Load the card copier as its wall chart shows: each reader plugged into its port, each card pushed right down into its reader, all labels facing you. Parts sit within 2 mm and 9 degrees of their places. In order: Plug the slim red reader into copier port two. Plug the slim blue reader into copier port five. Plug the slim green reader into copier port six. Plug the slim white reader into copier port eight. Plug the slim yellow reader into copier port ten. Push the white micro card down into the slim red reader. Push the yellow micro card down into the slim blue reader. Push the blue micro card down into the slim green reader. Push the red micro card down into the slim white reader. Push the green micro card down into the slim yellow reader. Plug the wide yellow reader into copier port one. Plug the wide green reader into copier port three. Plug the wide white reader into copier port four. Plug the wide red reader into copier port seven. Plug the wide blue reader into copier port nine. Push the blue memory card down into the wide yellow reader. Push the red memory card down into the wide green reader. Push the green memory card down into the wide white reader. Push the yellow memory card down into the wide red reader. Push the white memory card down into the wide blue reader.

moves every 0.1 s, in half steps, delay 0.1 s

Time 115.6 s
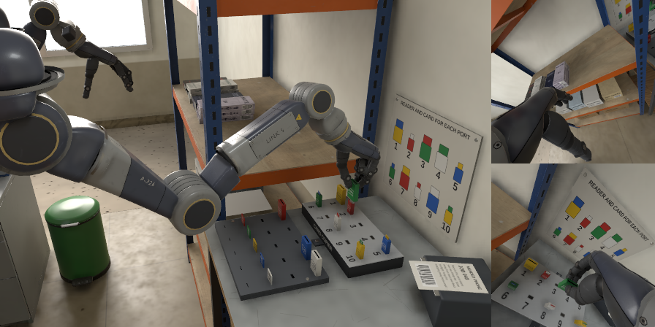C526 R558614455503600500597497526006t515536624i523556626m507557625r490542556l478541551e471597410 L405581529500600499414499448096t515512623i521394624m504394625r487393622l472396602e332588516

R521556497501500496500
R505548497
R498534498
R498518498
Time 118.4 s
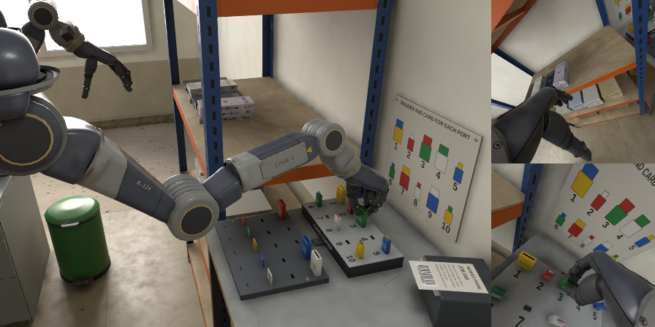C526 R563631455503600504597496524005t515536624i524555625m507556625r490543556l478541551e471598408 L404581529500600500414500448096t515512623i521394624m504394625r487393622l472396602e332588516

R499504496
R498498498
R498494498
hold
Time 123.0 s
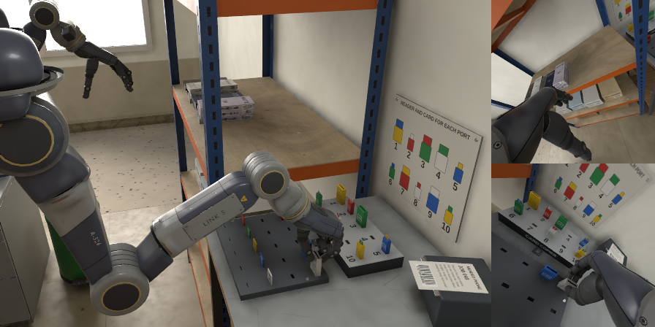C526 R532635420500600501597500525008t515535624i524558625m506558625r490540565l478539559e443620387 L405581529500600499414499448096t515512623i521394624m504394625r487393622l472396602e332588516

R500496498t502516494r500500497l501501497
R498490498i499493498r500500497
R502480500t501515495r500500497l500500498
R509470504i498492497r500500497l500500498
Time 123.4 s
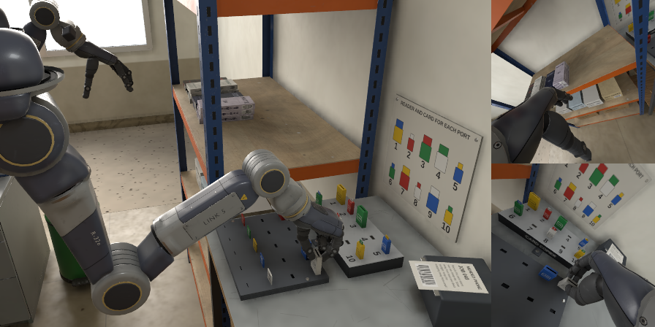C526 R532634420500600501597500525006t516537624i524558625m506557625r490540562l479540556e443620388 L405581529500600499414499448096t515512623i521394624m504394625r487393622l472396602e332588516

R524462513
R543458526r500501497l500501498
R559452538500500498500
R570446546r500501498l500501498
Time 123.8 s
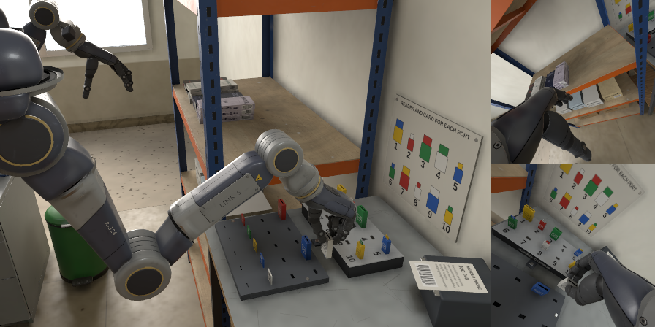C526 R539625424500600501597500525006t515536624i523558625m506557625r490541558l479541553e452617392 L405581529500600500414499448096t515512623i521394624m504394625r487393622l472396602e332588516

R575444549501500496500
R577448550
R576472547501500496500r500501499l500501499
R572508547
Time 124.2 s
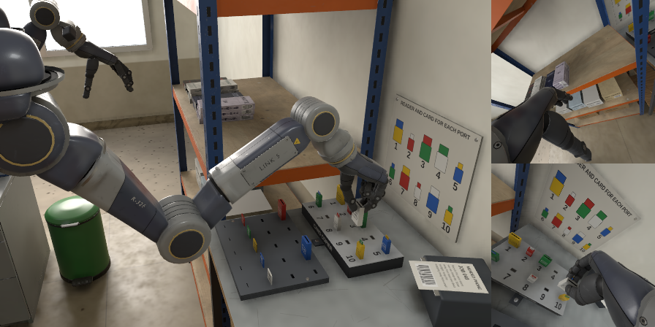C526 R557614436501600501597498525006t515536624i523558625m506557625r490541557l478541552e468605401 L405581529500600500414499448096t515512623i521394624m504394625r487393622l472396602e332588516

R554538534503500497500
R527554516r499501499
R507552504
R500540498
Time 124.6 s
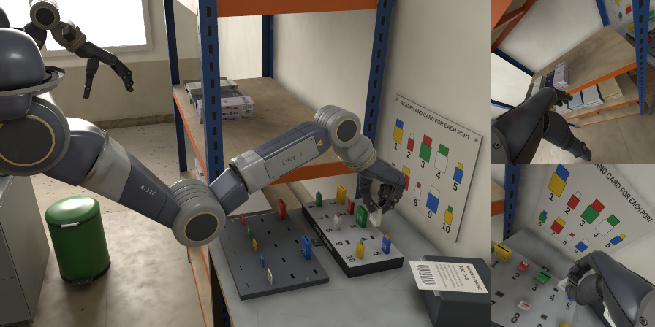C526 R566623442502600501597497525006t515536624i523558625m506557625r490542556l478542551e474599404 L405581529500600499414499448096t515512623i521394624m504394625r487393622l472396602e332588516

R498524498500500498500
R498514498
R498506500
hold
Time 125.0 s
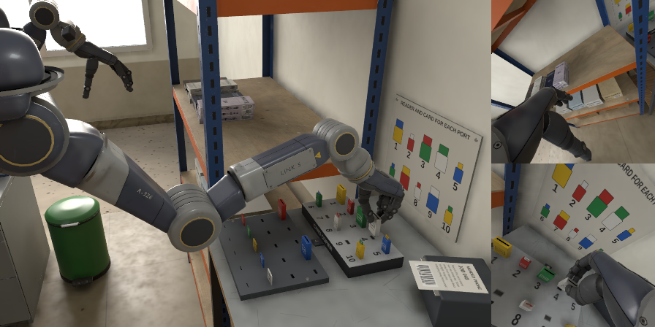C526 R567628442503600501597496525006t515536624i523558625m506557625r490543556l478542551e472600403 L405581529500600500414499448096t515512623i521394624m504394625r487393622l472396602e332588516

hold
hold
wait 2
R498500498500494500500
R498502498500488500500
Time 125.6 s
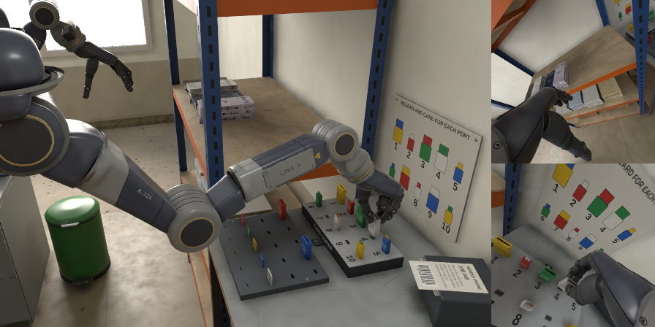C526 R566628442503600501596496526006t515536624i523558625m506557625r490543556l478542551e472601403 L405581529500600499414499448096t515512623i521394624m504394625r487393622l472396602e332588516

R498504498
R498508498500498500500
R498512498
R498512498
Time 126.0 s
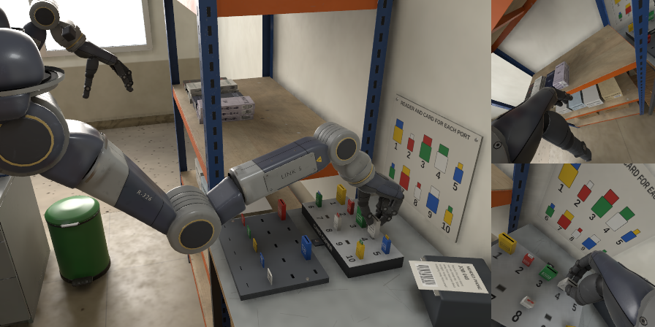C526 R566629442503600501595497531006t515536624i523558625m506557625r490543556l478542551e472601402 L405581529500600499414499448096t515512623i521394624m504394625r487393622l472396602e332588516

R498508498
hold
hold
R498510498t501520492i499490496m500490495
R498518498t501521491m500489495
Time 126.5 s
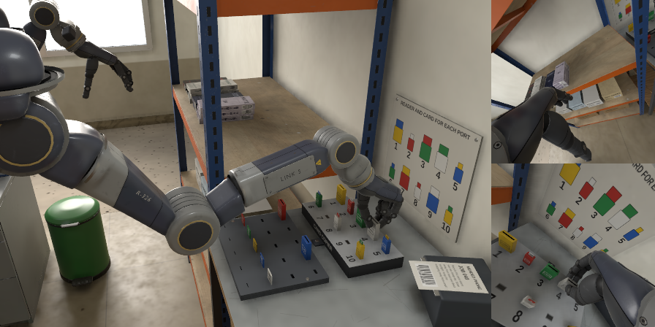C526 R566631442503600501595496531006t515536624i523558625m506557625r490543556l478542551e472601402 L405581529500600500414499448096t515512623i521394624m504394625r487393622l472396602e332588516

R498524498t501522491
R498528498
R498530498
R499526496t503522491r500501500
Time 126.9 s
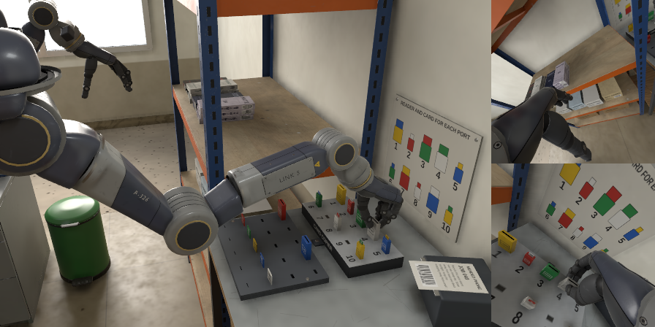C526 R567631443505600502595495530005t515537623i524557625m507557625r490543556l478542551e471601402 L404581529500600500414500448096t515512623i521394624m504394625r487393622l472396602e332588516

R499516496
R498504498
R498498498
R498492498
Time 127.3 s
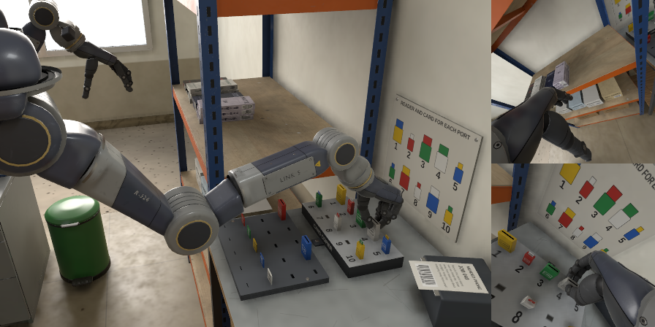C526 R566631442504600501595496530006t515536624i524557624m507556625r490543556l478542551e472601402 L405581529500600499414499448096t515512623i521394624m504394625r487393622l472396602e332588516

hold
hold
R498496500t501517494i498493498m499492497
R498498500t500506498i499497499m500497499
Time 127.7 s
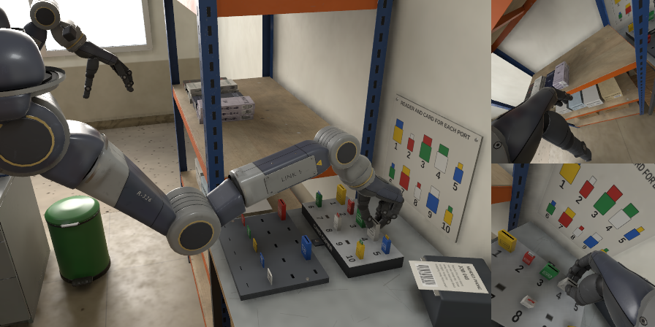C526 R566631442503600501595497531006t516536624i524557624m507557625r490543556l478542551e472601402 L405581529500600499414499448096t515512623i521394624m504394625r487393622l472396602e332588516

Rt500499500i500501500m500501500
Rt500498500i501502500m500502500
Rt500497500i501503500m500503500
R498498498t500496500i500504500m500504500
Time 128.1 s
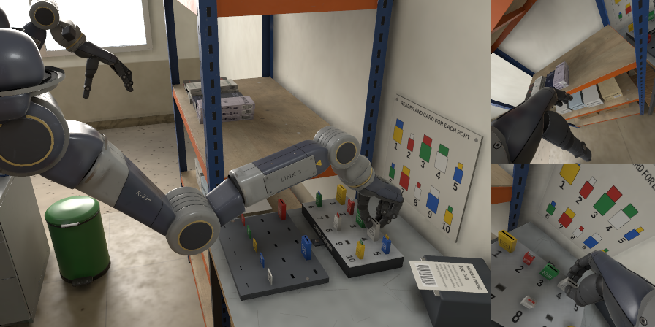C526 R566631442503600501595496531010t515534624i524559625m507558625r490543556l478542551e472601402 L405581529500600500414499448096t515512623i521394624m504394625r487393622l472396602e332588516

R498492498t500496500i500504500m500506500r500498504l501498503
R499486496t500497500i500503500r500499503l500499503
R498476498t500498500r500498506l500499504
R494468501i500501501r500500504l500499502
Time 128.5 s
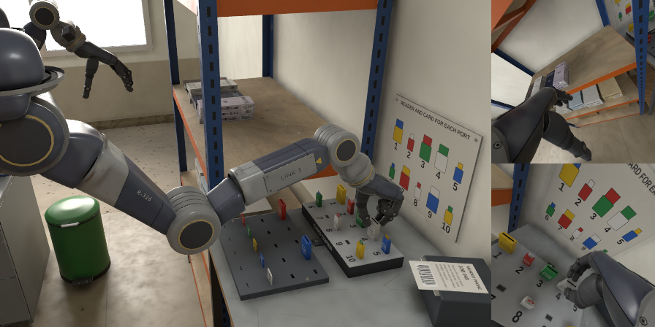C526 R566629442503600501595496531019t515530624i524564625m507564625r490542559l478541553e472601402 L405581529500600499414499448096t515512623i521394624m504394625r487393622l472396602e332588516

R470472514500500502500r500500504l500500502
R444484529502502502500m499500500r500500502l501498503
R426494539r500500502
R419500543503502503500i500501500r500500502l501499503
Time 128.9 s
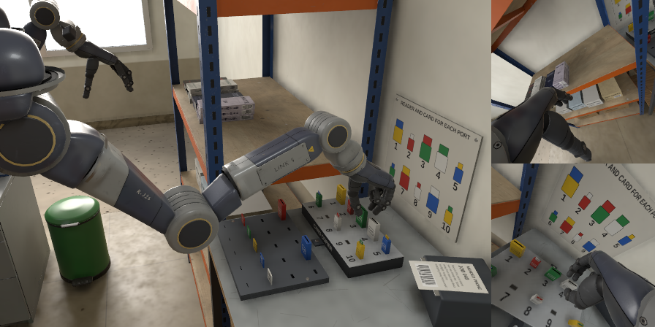C526 R560624446502600502595497530021t515529624i524565626m507565625r490541564l478540557e469602404 L405581529500600499414499448096t515512623i521394624m504394625r487393622l472396602e332588516

R416506545
R416508545503502505500r500499501
R416508545503504505500
R416508545
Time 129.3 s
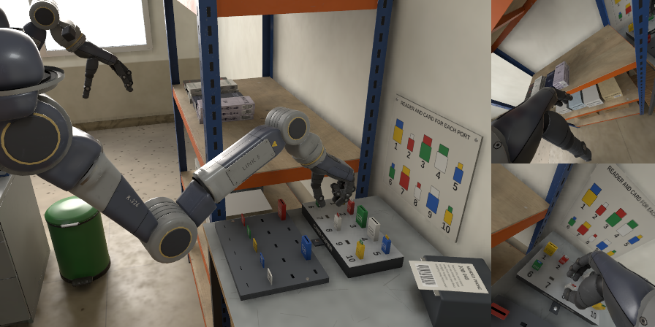C526 R542625456501600504596498528022t515529624i524566626m506565625r490541566l479539559e460608405 L405581529500600499414499448096t515512623i521394624m504394625r487393622l472396602e332588516

R416512545503502503500
R419514542503502503500
R440522532502502502500
R465530519
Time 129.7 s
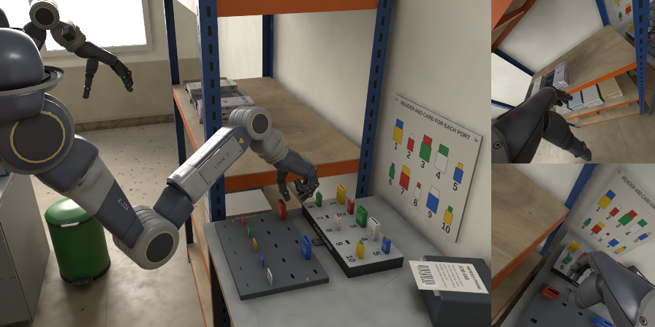C526 R523628467499600506596499526022t515529624i524566626m506565625r490540566l479539560e451612405 L405581529500600499414499448096t515512623i521394624m504394625r487393622l472396602e332588516

R484530507502500502500
R496522499
R499514496
R498508498
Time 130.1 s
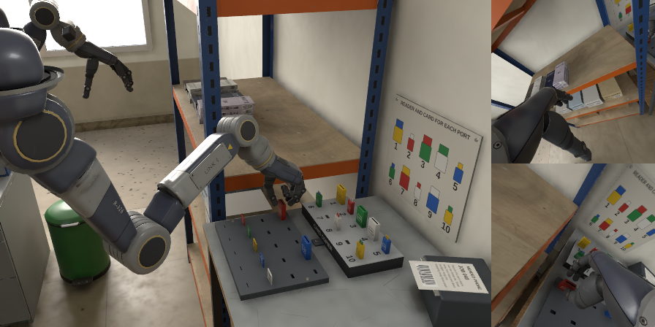C526 R519634470498600507597500526022t515529624i524566626m506565625r490540566l479539560e448614404 L405581529500600499414499448096t515512623i521394624m504394625r487393622l472396602e332588516

hold
hold
hold
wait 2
Rt500504501i500493500m500495500
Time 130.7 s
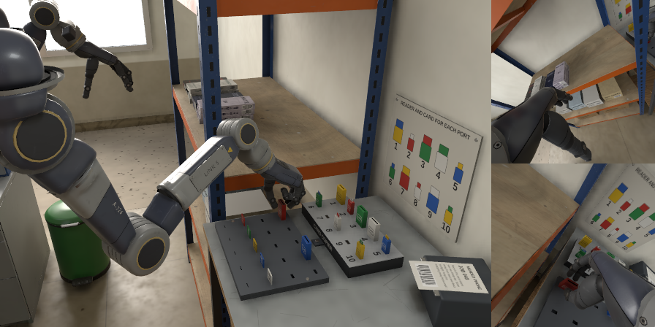C526 R519635470498600507597500526022t515529624i524566626m506565625r490540566l479539560e447614404 L405581529500600499414499448096t515512623i521394624m504394625r487393622l472396602e332588516

hold
Rt500505500i499493499m500495500
Rt500506500i499493500m500495500
Rt500506500i500494500m500495500
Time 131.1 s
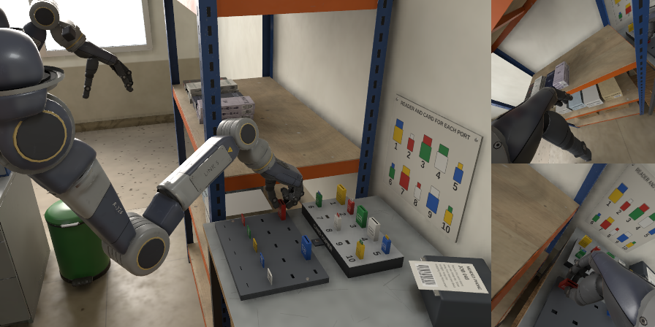C526 R519635470498600507597500526011t515533625i524558626m506559626r490540566l479539560e447614404 L405581529500600499414499448096t515512623i521394624m504394625r487393622l472396602e332588516

Rt500500499i500499500m500497500
Rt501508497i499496498m500497498l500500499
Rt501515495i498493497m500495497r500500497l500500498
Rt502520493i498491496m500493496l501500497
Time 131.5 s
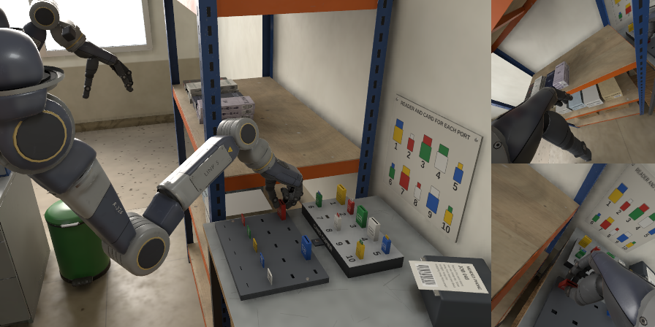C526 R519635470498600507597500526008t515534625i524556626m506557625r490540566l479539559e448614404 L405581529500600499414499448096t515512623i521394624m504394625r487393622l472396602e332588516

Rr500500497
R499494496i498490496m499492496r500500497l501501497
R501490496
R503482497r500500497l500500498
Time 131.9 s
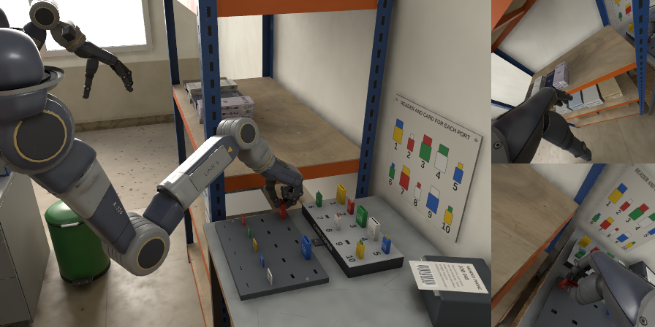C526 R519634470498600507597500526006t515536624i524556626m506557625r490540561l479539555e447614404 L405581529500600499414499448096t515512623i521394624m504394625r487393622l472396602e332588516

R507472495r500501497l500500498
R526470492
R551474485500500498500r500501498l500501498e522482519
R572476481501500496500
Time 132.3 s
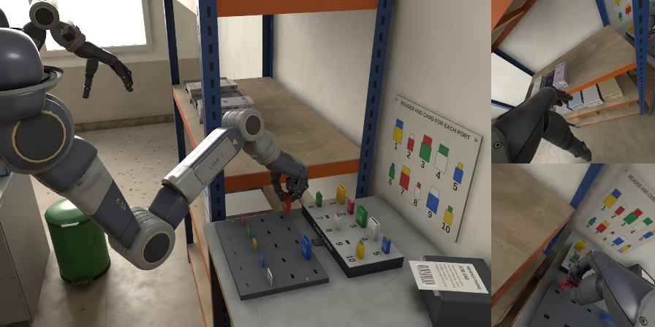C526 R523629469498600507597500526006t515536624i524556626m506557625r490541558l479540553e450613405 L405581529500600499414499448096t515512623i521394624m504394625r487393622l472396602e332588516

R585476478501498496500
R583482477501498496500r500501499l500501499
R568492480
R544502485
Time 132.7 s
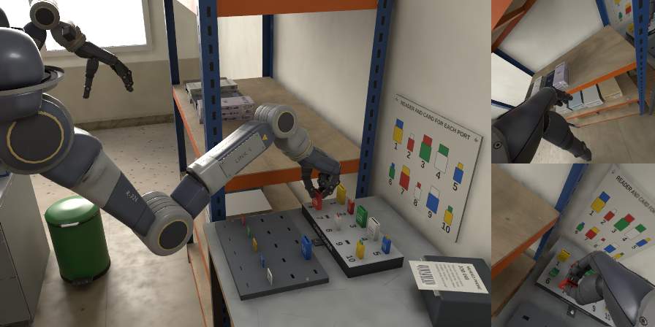C526 R541625465501600507596498527006t515536624i524556626m506557625r490542557l478541551e458607409 L405581529500600499414499448096t515512623i521394624m504394625r487393622l472396602e332588516

R520510492502500498500r499501499
R505514497
R501510496
hold
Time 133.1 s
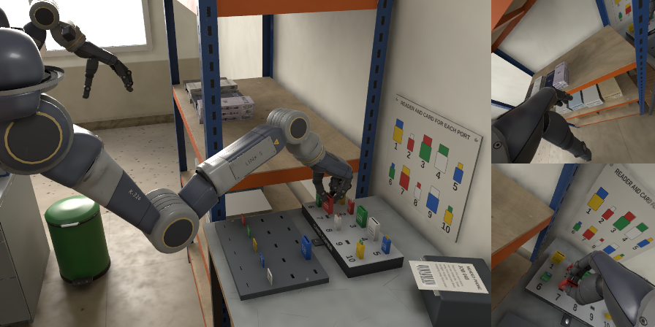C526 R545627464501600508596497527006t515536624i524556626m506557625r490543556l478541551e461606409 L405581529500600499414499448096t515512623i521394624m504394625r487393622l472396602e332588516

hold
R500500498
hold
hold
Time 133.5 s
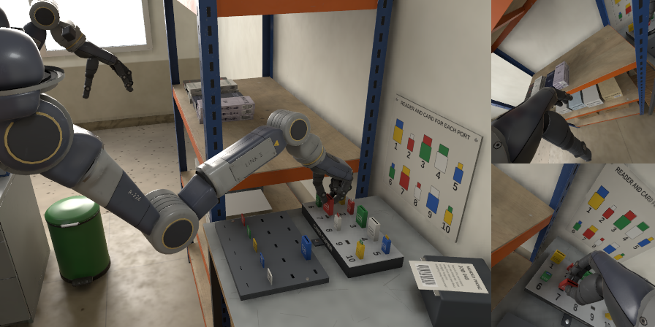C526 R545628463501600508596497527006t515536624i524556626m506557625r490543556l478541551e461606408 L405581529500600499414499448096t515512623i521394624m504394625r487393622l472396602e332588516

R498498498
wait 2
R498500498500508502500
R500500498499514504500
hold
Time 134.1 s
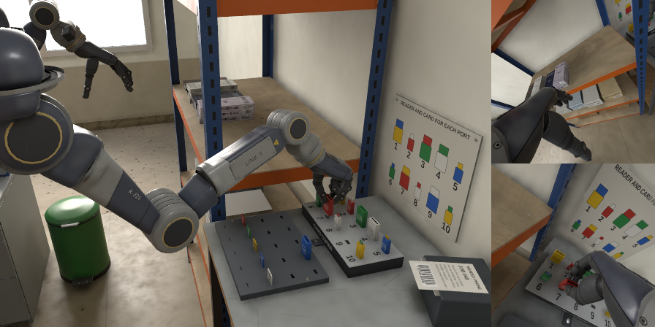C526 R545628464500600508597498523006t515536624i524556626m506557625r490543556l478541551e461606409 L405581529500600499414499448096t515512623i521394624m504394625r487393622l472396602e332588516

R498500498500502502500
R498504498
R500508498
R498512498
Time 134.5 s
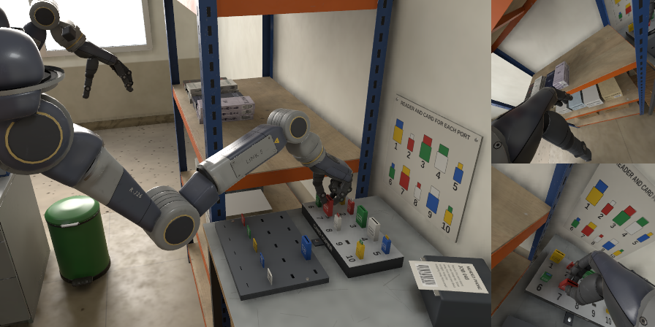C526 R545629464499600507598499521006t515536624i524556626m506557625r490543556l478541551e461605410 L405581529500600499414499448096t515512623i521394624m504394625r487393622l472396602e332588516

R498512498
R498506498
hold
hold
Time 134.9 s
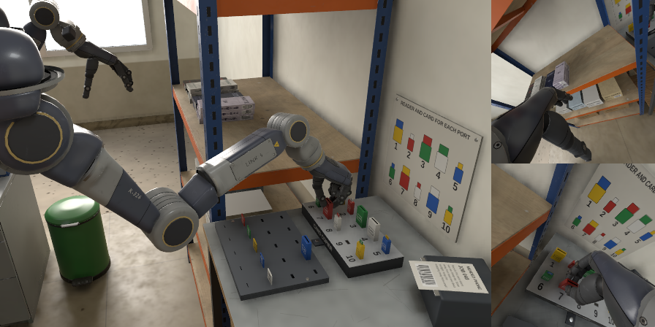C526 R545631464499600507598499521006t515536624i524556626m506557625r490543556l478541551e461605409 L405581529500600499414499448096t515512623i521394624m504394625r487393622l472396602e332588516

R500510498t503520493i498488496m500491496
R500518498t503523491i497487495m500489495
R499524496t503524491
R499530496t503524490
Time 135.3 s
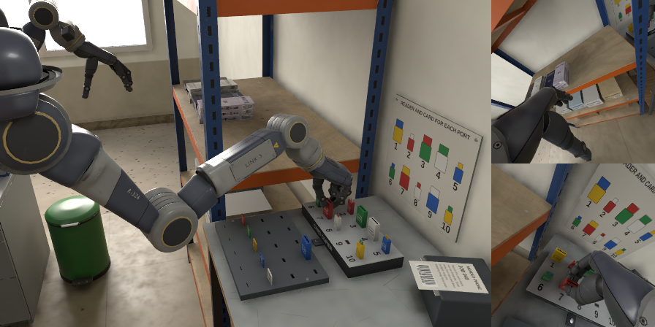C526 R546631464500600508598498521005t515536624i524555626m507557625r490543556l478541551e461605409 L404581529500600500414500448096t515512623i521394624m504394625r487393622l472396602e332588516

R499530496
hold
R497516495
R497504495
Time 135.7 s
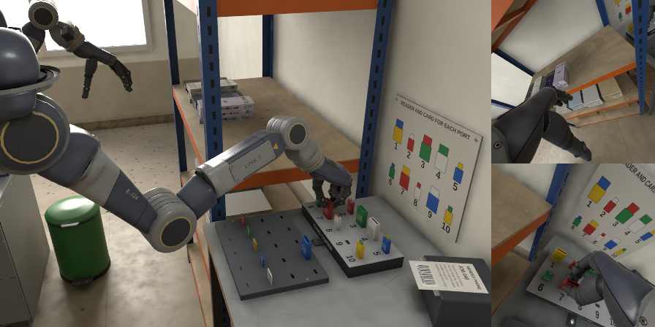C526 R546631464501600508598498521005t515536624i523555625m507556625r490543556l478541551e461606409 L404581529500600500414500448096t515512623i521394624m504394625r487393622l472396602e332588516

R498498498
R498494498
R497492497
hold
